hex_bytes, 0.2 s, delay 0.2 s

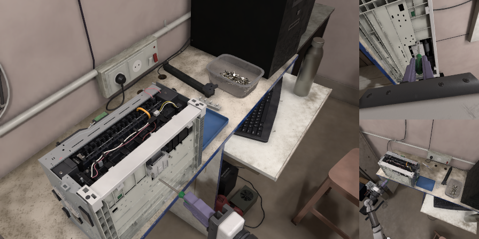R 17 575 336, -68 1 73, 0 -100 2, 15. Camera 1521, -1 70 71, 100 1 0

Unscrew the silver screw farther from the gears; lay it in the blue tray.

8018007FF800800800FFF
